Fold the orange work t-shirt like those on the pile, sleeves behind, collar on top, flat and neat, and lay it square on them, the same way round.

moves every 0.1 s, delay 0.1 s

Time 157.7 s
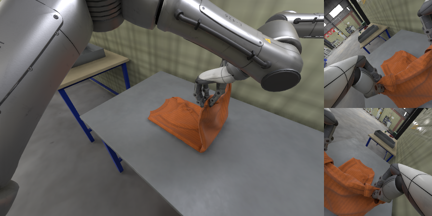C542 R573573384503600497424504564001t517539636i526554636m507558636r488552632e629509292 L539573345503600498576496435003t516466635i526448635m509446636r489448632e473494317 E500542

R480516515499500498500t505541480 L479516515498500498500t506458481
R481518514499500498500t505541480 L481518514499500498500t506458481
R481519512500500498500t505541480 L481520513499500498500t506458481
R482520511500500498500t505541480 L483521511499500498500t506458481
R483522510t505541480 L483522511499500498500t506458481
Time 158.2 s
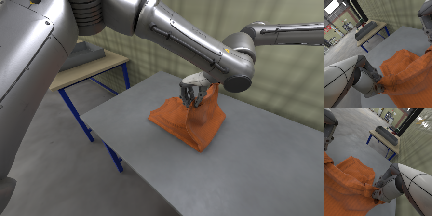C542 R563582392506600494424508564001t517539636i526554636m507558636r488552632e620512304 L529582353506600494576492436003t516466635i526449635m509446636r489448632e464498322 E500542

R484522511499500498500t505541480e481510520 L483523511499500498500t506458481
R484523511t505541480e480510520 L483522511499500498500t506458481
R483522511499500498500t506541480 L484522510499500498500t506458481
R484522510t506541480 L484522511499500498500t506458481e485521512
R483522511499500498500t506541480 L483522512499500498500t506458481
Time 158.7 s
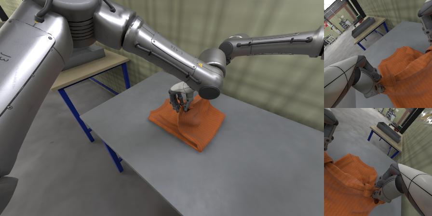C542 R555594399509599492424512564001t517539636i526554636m507558636r488552632e612517314 L521594359509599492576488436003t516466635i526449635m509446636r489448632e456505328 E500542

R483522512t506541480 L482522512499500498500t506458481
R482522512499500498500t506541480 L482522512499500498500t506458481
R483520511t506541480 L483521512499500498500t506458481
R482520511500500498500t506541480 L483520512t506458481
R482520512500500498500t506541480 L483521512499500498500t506458481
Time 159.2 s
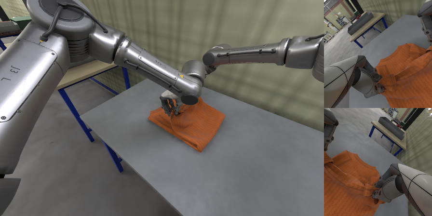C542 R547606406512599489424516564001t517539636i526554636m507558636r488552632e602525323 L513606366512599489575484436003t516466635i526449635m509447636r489448632e448515332 E500542

R482521512499500498500t506541480e471519516 L482521512499500498500t506458481
R482521512t506541480 L482521512499500498500t506458481
R483518511500500499500t506541480 L483519511t506458481
R486517510500500498500t506541480 L485517510500500498500t506458481
R489512508t506541480 L488513508t506458481
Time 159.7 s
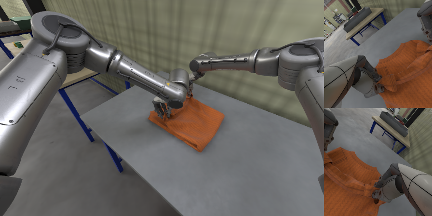C542 R538618412515598487425519563001t517539636i526554636m507558636r488552632e589534330 L505618373515598487575481436003t516466635i526449635m509447636r489448632e442523335 E500542

R491509504500500499500t506541480 L491509505499500499500t506458481
R495504502t506541480 L495504502t506458481
Rt506541480 Lt506458481
Rt506541480 L499499499501500500500t506458481
Rt506541480 Lt506458481
